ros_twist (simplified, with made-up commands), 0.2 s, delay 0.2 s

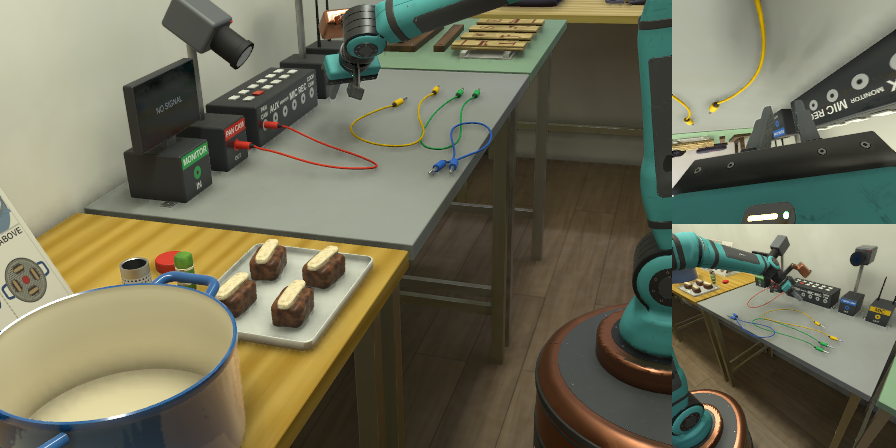R 744 202 937, 64 -29 -71, 43 90 1, 30. Camera -570 1464 1439, 67 -62 -41, -70 -71 -6

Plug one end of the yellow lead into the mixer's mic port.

twist: {linear: {x: -0.006, y: -0.160, z: -0.009}, angular: {x: 0.03, y: -0.01, z: -0.74}}
gripper: {position: 0.030}
